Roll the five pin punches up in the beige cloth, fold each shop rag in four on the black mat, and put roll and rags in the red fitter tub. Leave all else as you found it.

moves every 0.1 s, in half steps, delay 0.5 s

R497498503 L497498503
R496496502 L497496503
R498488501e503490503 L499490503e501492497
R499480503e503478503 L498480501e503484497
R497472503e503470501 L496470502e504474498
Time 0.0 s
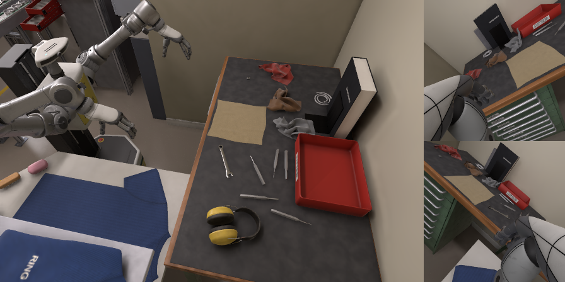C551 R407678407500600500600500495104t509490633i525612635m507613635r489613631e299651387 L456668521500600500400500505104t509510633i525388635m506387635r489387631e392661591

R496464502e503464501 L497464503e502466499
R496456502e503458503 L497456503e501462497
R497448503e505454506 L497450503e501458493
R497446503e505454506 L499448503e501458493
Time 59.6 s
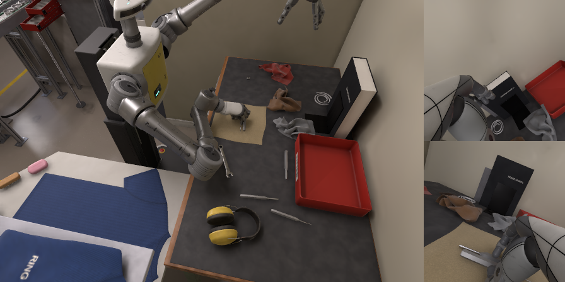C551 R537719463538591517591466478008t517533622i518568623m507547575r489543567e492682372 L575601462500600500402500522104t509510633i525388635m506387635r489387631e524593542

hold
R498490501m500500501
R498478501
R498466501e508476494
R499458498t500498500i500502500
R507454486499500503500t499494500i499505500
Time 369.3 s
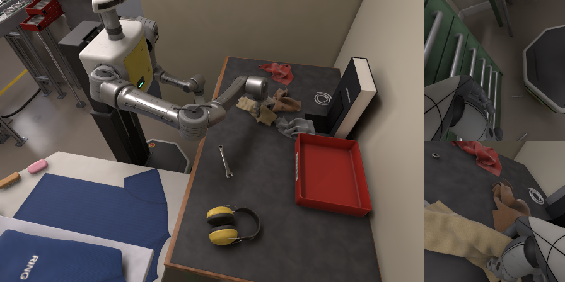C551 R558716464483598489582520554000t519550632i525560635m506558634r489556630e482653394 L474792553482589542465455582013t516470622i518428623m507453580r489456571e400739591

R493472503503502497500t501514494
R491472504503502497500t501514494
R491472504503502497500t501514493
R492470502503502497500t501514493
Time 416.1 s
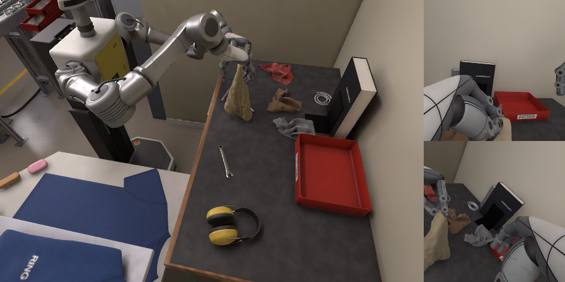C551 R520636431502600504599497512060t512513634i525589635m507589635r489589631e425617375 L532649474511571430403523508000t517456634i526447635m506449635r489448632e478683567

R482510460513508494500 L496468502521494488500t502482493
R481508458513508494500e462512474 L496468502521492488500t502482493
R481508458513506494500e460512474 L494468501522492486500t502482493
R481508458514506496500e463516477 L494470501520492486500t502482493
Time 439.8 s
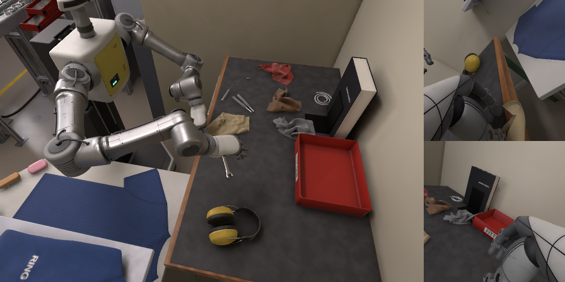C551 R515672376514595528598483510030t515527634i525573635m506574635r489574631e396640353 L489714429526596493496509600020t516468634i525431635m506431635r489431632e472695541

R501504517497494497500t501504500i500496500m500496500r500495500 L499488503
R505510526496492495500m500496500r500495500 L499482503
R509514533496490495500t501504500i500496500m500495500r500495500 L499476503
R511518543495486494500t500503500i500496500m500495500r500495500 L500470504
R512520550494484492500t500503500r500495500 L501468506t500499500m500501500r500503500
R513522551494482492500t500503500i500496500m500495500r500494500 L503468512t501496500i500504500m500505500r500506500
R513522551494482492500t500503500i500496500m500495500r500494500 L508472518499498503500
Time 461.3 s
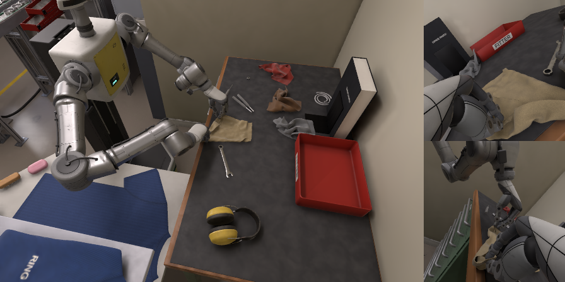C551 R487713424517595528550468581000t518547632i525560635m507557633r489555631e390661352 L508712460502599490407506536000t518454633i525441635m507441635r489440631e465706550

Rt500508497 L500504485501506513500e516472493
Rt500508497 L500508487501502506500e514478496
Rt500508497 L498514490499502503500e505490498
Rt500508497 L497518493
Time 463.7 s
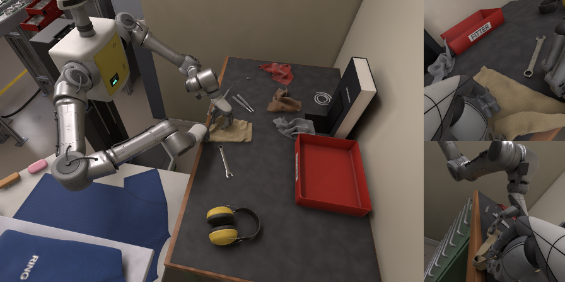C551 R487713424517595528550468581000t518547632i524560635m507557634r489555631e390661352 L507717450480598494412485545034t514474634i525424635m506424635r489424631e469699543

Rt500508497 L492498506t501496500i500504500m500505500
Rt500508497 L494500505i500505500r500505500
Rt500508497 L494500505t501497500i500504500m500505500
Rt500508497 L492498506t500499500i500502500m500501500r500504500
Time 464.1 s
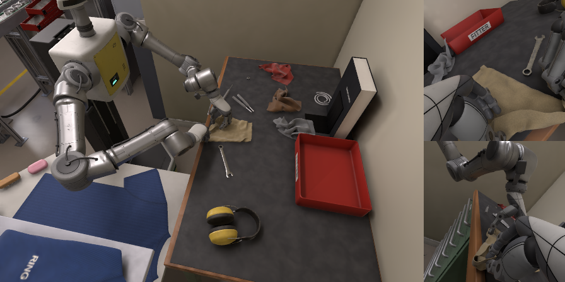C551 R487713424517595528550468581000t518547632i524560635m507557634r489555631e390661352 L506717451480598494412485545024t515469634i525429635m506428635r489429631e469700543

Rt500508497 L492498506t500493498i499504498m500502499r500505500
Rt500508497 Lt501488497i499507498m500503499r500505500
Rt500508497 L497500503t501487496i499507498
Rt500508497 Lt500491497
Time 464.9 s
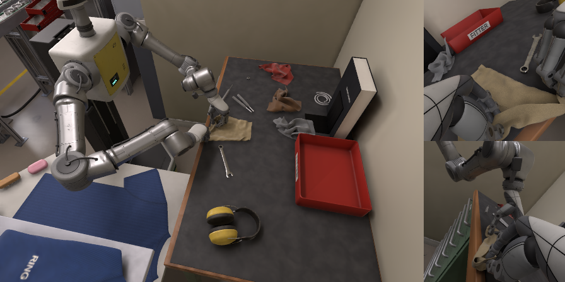C551 R487713424517595528550468581000t518547632i524560635m507557634r489555631e390661352 L504717452480598494412485545001t518456632i524440634m506437634r489439632e468701545

Rt500508497 Lt499496499m500501500
Rt500508497 Lt499496499r500501500
Rt500508497 Lt500495498m500501500r500501500
Rt500508497 Lt500495498i499505498m500502500
Rt500508497 Lt500495498r500501500
Rt500508497 Lt500495498
Rt500508497 Lt500494498
Rt500508497 Lt500494498r500501500
R499494503500502500500t500508497 L497494503499498498500t500494498
R499492503500506500500t500508497 L496488506498496495500t500494498
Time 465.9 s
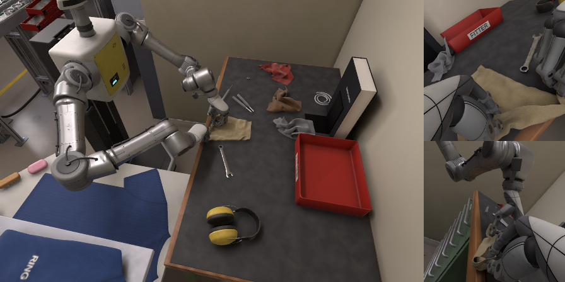C551 R487713424517595528550468581000t518547632i524560635m507557634r489555631e390661352 L504717452480598494412485545000t518454631i524441634m506441634r489442632e468701545

R501492502499508498500t500508497 L494484511496496491500t500494498
R503490503499510498500t500508497 L493480514495494489500t500494498
R503488503500512500500t500508497 L495478513495494489500t500494498i499506498
R503488503502512499500t500508497 L495480513495494489500t500494498
R503488503501512497500t500508497 L493480514497494488500t500494498m500501500
R503488503499512498500t500508497 L493480514497494488500t500494498
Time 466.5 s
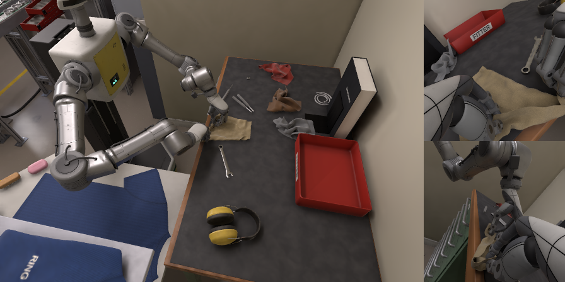C551 R487712424518595527552468579000t518548632i524560635m507557634r489555631e389660351 L503716453484598492410489543000t518454632i524440634m506441634r489443632e468702546

R503488503500510500500t500508497 L495478513494494487500t500494498
R503488503502510499500t500508497 L495480513494494487500t500494498
R503490503501512497500t500508497 L495480513495494489500t500494498r500501500
R502490504499512498500t500508497 L494480511495494489500t500494498
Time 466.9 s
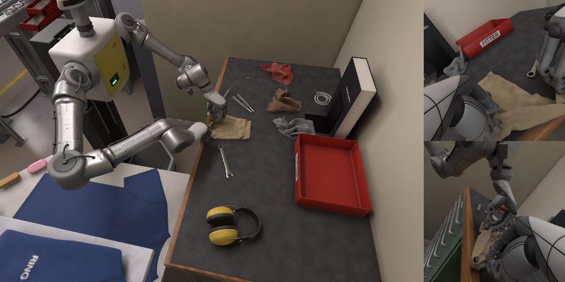C551 R488710424521594526559467573000t518548632i524560635m507557634r489555631e388658351 L503711455493599488408498539000t518454632i524440634m506441634r489443632e467703548

R502490504499510498500t500508497 L493484510496494491500t500494498
R502492504502506499500t500508497 L495490509498496495500t500494498i499507498
Rt500508497 L498494505500498496500t500494498m500501500
Rt500508497 Lt500494498
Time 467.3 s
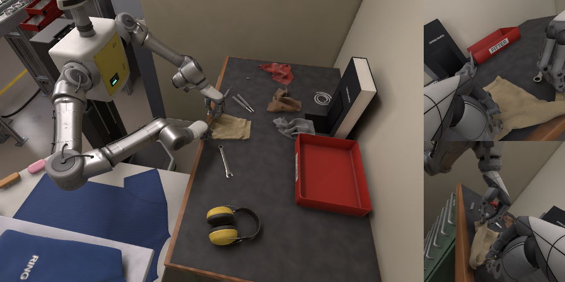C551 R490708424523594525565466568000t518548632i524560635m507557634r489555631e387658351 L502707458503599484406508534000t518454632i524440634m506441634r489443632e467705551

Rt500508497 L499498503500500500500t500493498
Rt500508497 Lt500493498i499507498m500502500r500501500
Rt500508497 Lt500492497
Rt500508497 Lt500492497i499508497m500502499
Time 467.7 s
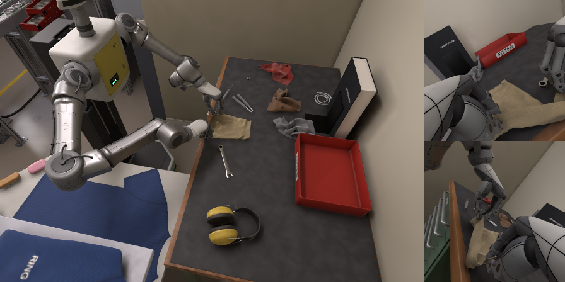C551 R490707424525594524568465565000t518548632i524560635m507557634r489555631e386659351 L502705459509598482406514531000t518454632i524440635m506441634r489444632e466705552

Rt500508497 Lt500491497i499508497m500502499r500501500
Rt500508497 Lt500491497
Rt500508497 Lt500491497
Rt500508497 Lt500491497
R499496503500502500500t500508497 L499496503t500491497
R502494504500506500500t500508497 L502492504499498498500t500491497i499509497
R503490503500510500500t500508497 L505488506t500491497r500501500
R506486504500512500500t500508497 L509484509498496496500t500491497m500503499e509490505
R509482505503516501500t500508497e506516504 L512480512498494495500t500491496
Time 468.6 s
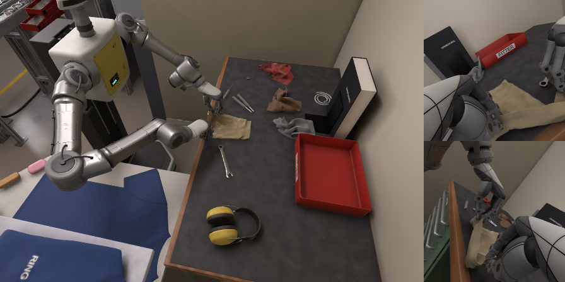C551 R490707424525594524568465565000t518548632i524560635m507557634r489555631e386659351 L502705459508598482406514531000t518454633i524441635m506442634r489446632e466705552

R512480503503522501500t500508497e506520504 L516474515498494492500t500491496
R514478502503526501500t500508497 L516470517498494492500t500491496
R515476504503526501500t500508497 L516472515497492493500t500490497
R515474504502526499500t500508497 L517472514497492493500t500490497
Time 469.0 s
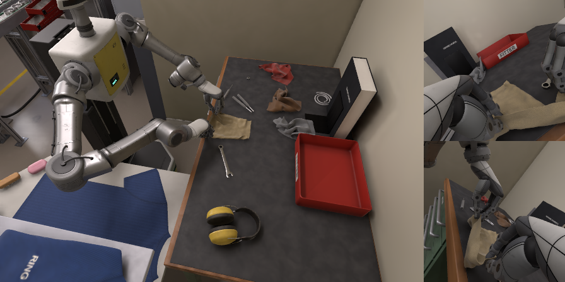C551 R492705424526594523572466560000t518548632i524560635m507557634r489555631e386661351 L504703460510598482406515530000t518454633i525441635m506442634r489446632e467704552

R514476502502526499500t500508497 L517470514498492492500t501490497
R515474504504526500500t500508497 L517470514498494492500t501490496i498509497r500501500
R515474504504526500500t500507497 L519470513498494492500t501490496
R515474504503526501500t500507497 L518470511499494494500t501490496m500503499
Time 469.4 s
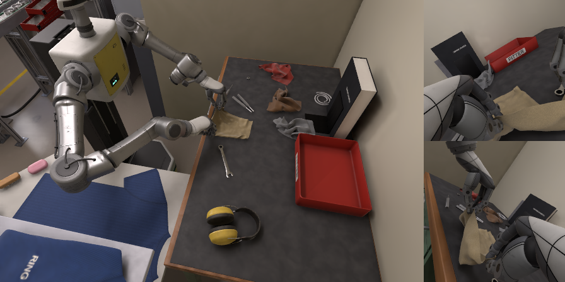C551 R495701424528594520582465545000t518548632i524560635m507557634r489555631e388666352 L508697462517597481405521524000t518454633i525441635m507443634r489446632e469702553

R515474504503526501500t500508497 L518468510498494495500t501490496
R517472503502526499500t500508497 L518468510498494495500t501490496
R517470503501526502500t500508497 L518468510499496494500t501490496e512478501
R519470502501526502500t500508497 L517468508499498494500t501489496e512476503
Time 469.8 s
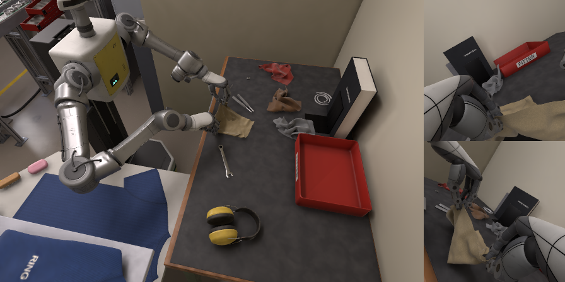C551 R499696424532593517589465527000t518548632i524560635m507557634r489555631e391672354 L512691465523595481406527519000t518454633i525441636m507443634r489447632e471699553

R520468504503526501500t500508497 L516468506498498496500t501489496
R519466502502522499500t500508497 L518466505498498496500t501489496
R521462502501514497500t500508497 L517466503t501489496
R521462502499508498500t500508497 L515466504498500496500t501489496
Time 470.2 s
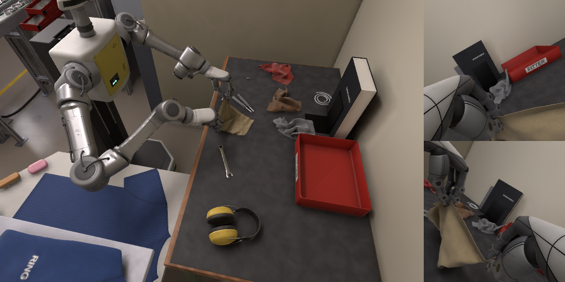C551 R503690424533593513593465508000t518547632i524560635m507556633r489555631e398675358 L517685466527594481406531515000t518454633i525442636m507443635r489447632e473695553

R521462502499506498500t500508497 L514466502498500496500t501489496
R521462502498506496500t500508497 L517466503t501489496
R522460499500506496500t500508497 L517466503499500498500t501489496
R520460500501504497500t500508497 L517468503500500496500t501489496
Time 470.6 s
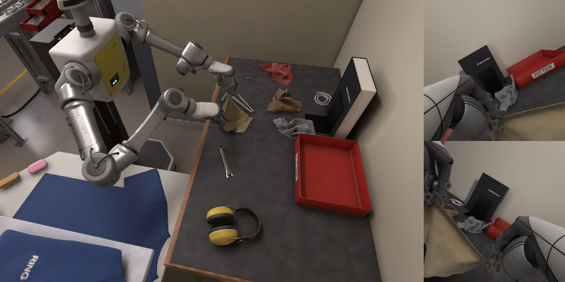C551 R508683424536593509593465493000t518548632i524560635m507556633r489555631e406674361 L521678467530593481407533514000t518454633i525442636m507443635r489447632e475691552

R520460500501504497500t500508497 L516466501t501489496
R520460500501506497500t500508497 L516464501498498496500t501489496i499509497
R521460502t500508497 L517466503t501489496e509476500
R521460502498504496500t500508497 L517466503498500496500t501489496e510472502
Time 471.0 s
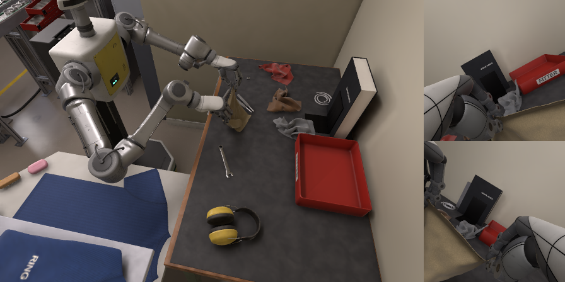C551 R513675423537592508592463488000t518548632i524560635m507556633r489555631e412671363 L525671467531593480407534514000t518454633i525441636m507443635r489447632e477686551

R520462500498506496500t500507497 L517466503t501489496
R520462500501506497500t500507497 L514466502498500496500t501489496m500503499
R520460500501504497500t500508497 L514468502t501489496
R520460500500504496500t500508497 L516466501498500496500t501489496
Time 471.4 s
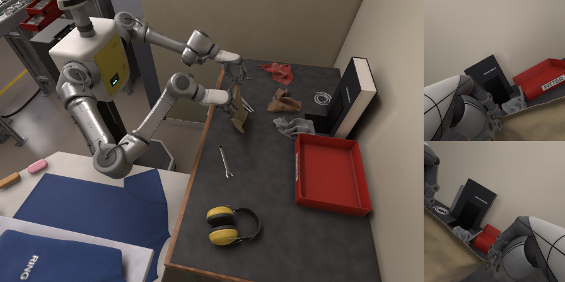C551 R518667423539592507592463485000t518548632i524560635m507556633r489555631e417666365 L529664467534592480408537513000t518454633i525442636m507443635r489447632e479681550

R521460502500504496500t500508497 L517466503t501489496i498509496r500501500
R519462502499506498500t500508497e522478514 L517468503500500496500t501489496
R519460502499506498500t500508497e522474514 L517466503t501489496
R518462501501504497500t500508497 L514466502t501489496
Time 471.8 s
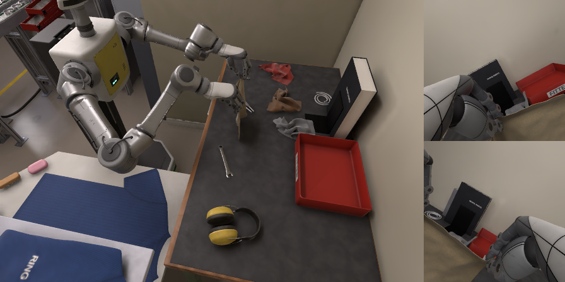C551 R523659422541591506590461482000t518547632i524560635m507556633r489555631e421662368 L533657466535591479409538513000t518454633i525442636m507443635r489447632e481676549

R515468500501504497500t500508497 L512470503498498496500t501489496
R513472499t500508497 L510478502t501489496
R509480500499502498500t500508497 L505484502t501489496
R505486502t500508497 L503488503t501489496
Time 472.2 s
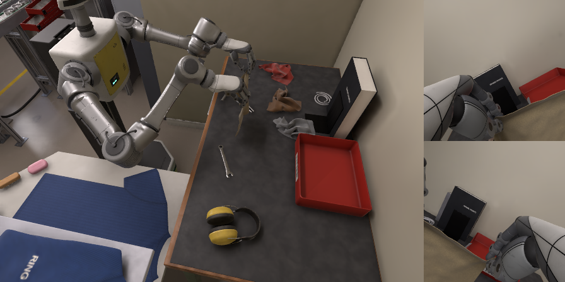C551 R528650422543590505589459478000t518547632i524560635m507556633r489555631e426657371 L538649466537590480409540513000t518454633i526442636m507443635r489448632e482670548

R499492503499502498500t500508497 Lt501489496
R497496503t500508497 L497496503t501489496
Rt500508497 Lt501489496
Rt500508497 Lt501489496
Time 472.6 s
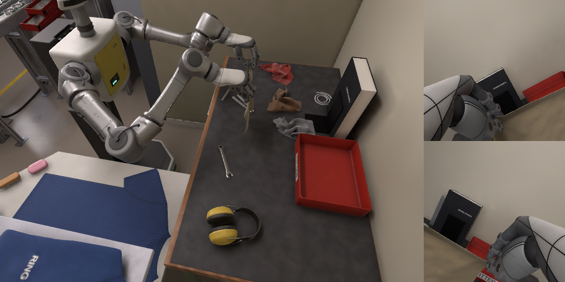C551 R531645421544590504588459477000t518547632i524560635m507556633r489555631e429654373 L540645466539590479410542512000t518454633i526442636m507443635r489448632e483667547

Rt500508497 Lt501489496
Rt500508497 Lt501489496
Rt500508497 Lt501489496
Rt500508497 Lt501489496
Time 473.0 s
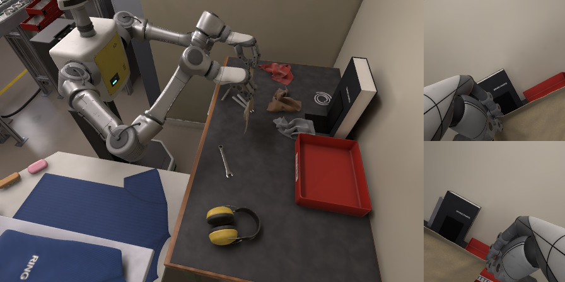C551 R531644421544590504587458476000t518547632i524560635m507556633r489555631e429654373 L541645466539590479410542512000t518454633i526442636m507443635r489448632e483666547

Rt500508497 Lt501489496
Rt500508497 Lt501489496
Rt500508497 Lt501489496
Rt500508497 Lt501489496
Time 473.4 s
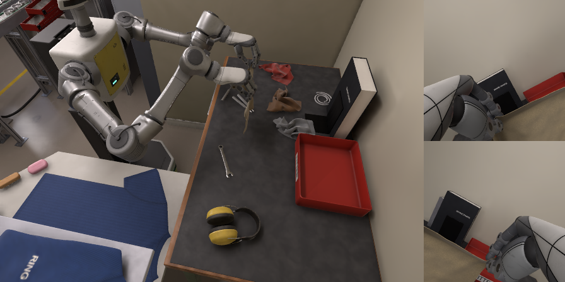C551 R531645421544590504587458476000t518548632i524560635m507556633r489555631e429654373 L541645466539590479410542512000t518454633i526442636m507443635r489448632e483666547

Rt500508497 Lt501489496
Rt500508497 L498498505t501489496
Rt500508497 Lt501489496
Rt500508497 Lt501489496
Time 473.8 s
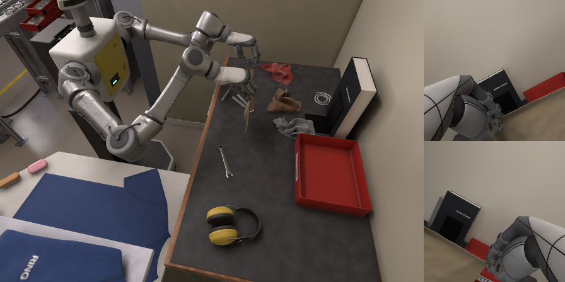C551 R531645421544590504587458476000t518548632i524560635m507556633r489555631e429654373 L541645466539590479410542512000t518454633i526442636m507443635r489448632e483666547

Rt500508497 Lt501489496
Rt500508497 Lt501489496
Rt500508497 Lt501489496
Rt500508497 Lt501489496
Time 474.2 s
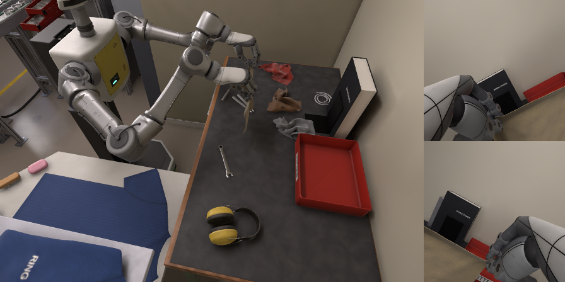C551 R531645421544590504587458476000t518548632i524560635m507556633r489555631e429654373 L541645466539590479410542512000t518454633i526442636m507443635r489448632e483666547

Rt500508497 Lt501489496
Rt500508497 Lt501489496
Rt500508497 Lt501489496
Rt500508497 Lt501489496
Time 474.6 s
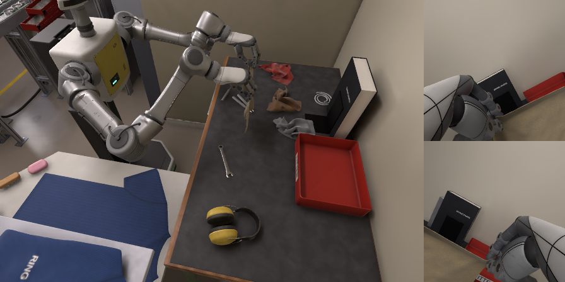C551 R531645421544590504587458476000t518548632i524560635m507556633r489555631e429654373 L541645466539590479410542512000t518454633i526442636m507443635r489448632e483666547

Rt500508497 Lt501489496
Rt500508497 Lt501489496
Rt500508497 Lt501489496
R501498502t500508497 L499498503500502500500t501489496
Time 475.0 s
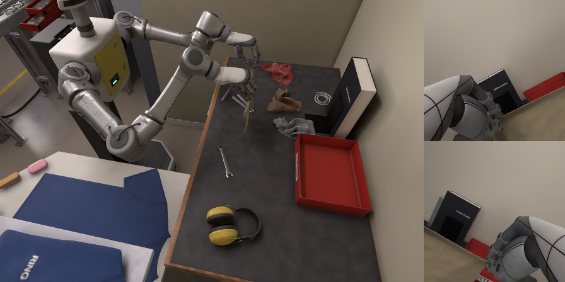C551 R531645421544590504587458476000t518548632i524560635m507556633r489555631e429654373 L541645467539590479410542512000t518454633i526442636m507443635r489448632e483666547

R506502504t500508497 L504500505499504498500t501489496
R511504506t500508497 L512504508499508498500t501489496
R516508506499500498500t500508497 L519508509499512498500t501489496
R521510508t500508497 L524510509499514498500t501489496
R528514509498500496500t500508497 L529514511497518497500t501489496
R533514509500500496500t500508497 L534516511497522497500t501489496
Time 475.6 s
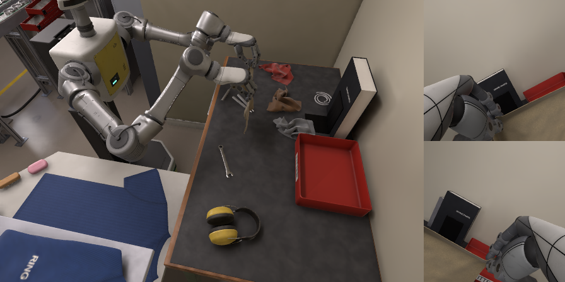C551 R532645421544590504587458476000t518548632i524560635m507556633r489555631e429654374 L541645466539590479410542513000t518454633i526442636m507443635r489448632e483667548

R533514509500502496500t500508497 L536516512498522496500t501489496
R531516510t500508497 L534516511498522496500t501489496
R530518508498500496500t500508497 L532518512497524497500t501489496
R527524510498500495500t500508497 L527522510497522497500t501489496
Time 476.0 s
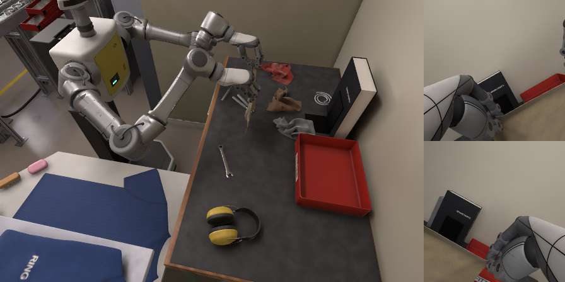C551 R536647422545589503587457476000t518548632i524560635m507556633r489555631e432656376 L546647467538589475412543521000t518454633i526442636m507443635r489448632e483669552

R517530508t500508497 L518530510497516497500t501489496
R507534506500500496500t500508497e500524504 L508534507498510495500t501489496e494522520
R495536504500500496500t500508497e493528499 L498536505t501489496
R486536504500500496500t500508497e489530496 L488536503497500497500t501489496
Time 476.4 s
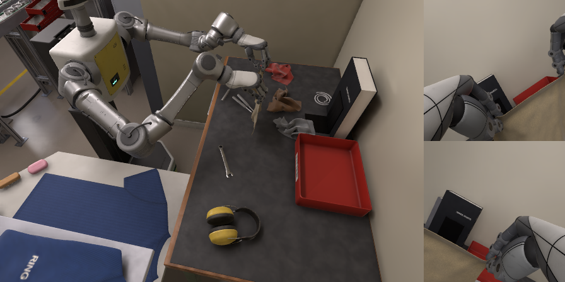C551 R544651424547588503586455476000t518548632i524560635m507556633r489555631e435659380 L553651469535588468418545535000t518454633i526442636m507443635r489448632e482671558

R484534503t500508497 L481534502t501489496
R481534502498502496500t500508497 L477536504499500498500t501489496
R477532504t500508497 L477534502499500498500t501489496
R473532504499500498500t500508497 L475530503498498496500t501489496
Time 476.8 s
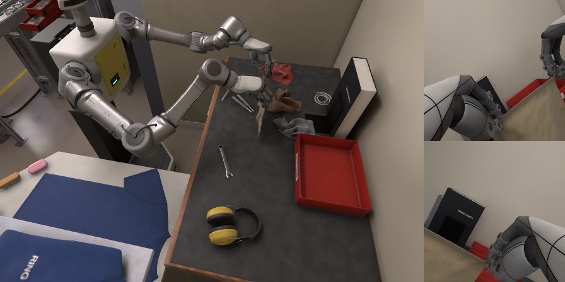C551 R548658425549587502585453476000t518548632i524560635m507556633r489555631e435664381 L557658470534587464423548543000t518454633i526442636m507443635r489448632e481676563

R470530503499500498500t500508497 L470528503498496496500t501489496
R469528503500500496500t500508497 L469530503499494498500t501489496
R469526503t500508497 L469528503499494498500t501489496
R469526503499500498500t500508497 L468526502497496497500t501489496
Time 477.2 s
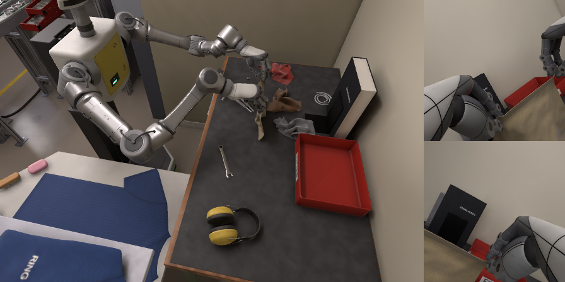C551 R544667426552585501583450476000t518548632i524560635m507556633r489555631e432670380 L553667470535586462424550542000t518454633i526442636m507443635r489448632e478684565

R469526503499500498500t500508497 L466526502497496499500t501489496
R468526502498500496500t500508497e481520491 L467526504499496498500t501489496
R468526502t500508497e480518489 L469524503500496496500t501489496
R467526504499500498500t500508497e479520492 L469524503499496498500t501489496
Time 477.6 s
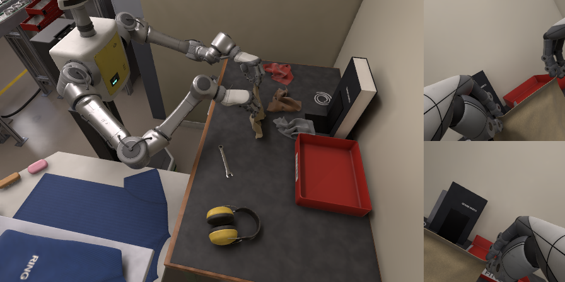C551 R538673426554584501582448476000t518548632i524560635m507556633r489555631e427677377 L547673471539584463423552538000t518454633i526442636m507443635r489448632e474692566

R467526504499502498500t500508497 L469526503499496498500t501489496
R469526503499502498500t500508497 L466526502499496498500t501489496
R469526503499500498500t500508497 L466528502499494498500t501489496
R470524503499500498500t500508497 L470524503498494496500t501489496
